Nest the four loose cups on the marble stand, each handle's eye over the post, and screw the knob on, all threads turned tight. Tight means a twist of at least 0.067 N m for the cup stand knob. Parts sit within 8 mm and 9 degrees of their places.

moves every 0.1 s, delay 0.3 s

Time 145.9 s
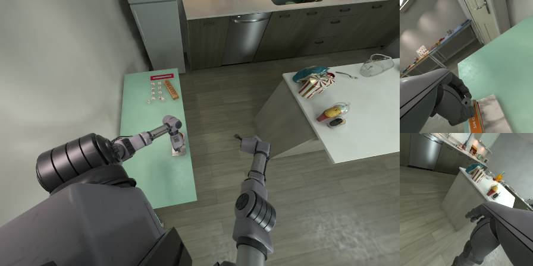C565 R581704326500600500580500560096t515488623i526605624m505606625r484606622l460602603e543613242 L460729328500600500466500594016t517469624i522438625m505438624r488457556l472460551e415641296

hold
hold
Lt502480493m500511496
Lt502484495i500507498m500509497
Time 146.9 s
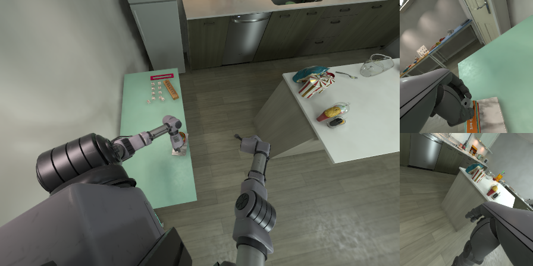C565 R581704326500600500580500560096t515488623i526605624m505606625r484606622l460602603e543613242 L460729328500600500466500594019t513471624i522438625m505435625r488457556l472460551e415641296

L500486500t501506499i501493500m500494500r500501502l500501502
L500474500t502511499i501490500m500491500r500501505l500501504
L499464501t502511500i501489500m500490500r500501506l500501504
L500460501t501511500i501489500m500489500r500501506l500501505
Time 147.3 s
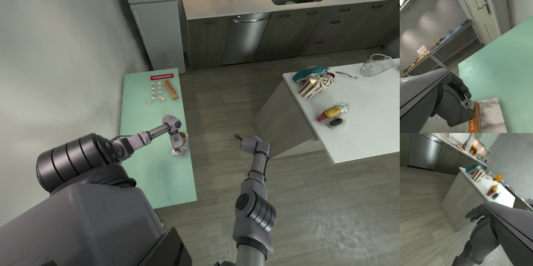C565 R581704326500600500580500560096t515488623i526605624m505606625r484606622l460602603e543613242 L460727328500600500466500594024t513472624i522435625m505432625r488457556l472460551e414640297

L500462500t501507501i501492500m500493500r500501505l500501504
L500467499m500497500l500501504
L500480499r500500502
L501493500r500500501
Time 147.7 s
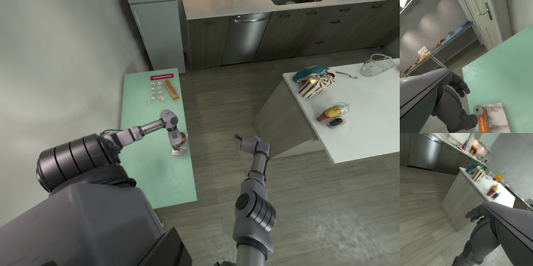C565 R581704326500600500580500560096t515488623i526605624m505606625r484606622l460602603e543613242 L460712328500600501466499594050t515486624i523421625m505419625r489459563l473461557e404634300

hold
hold
hold
hold
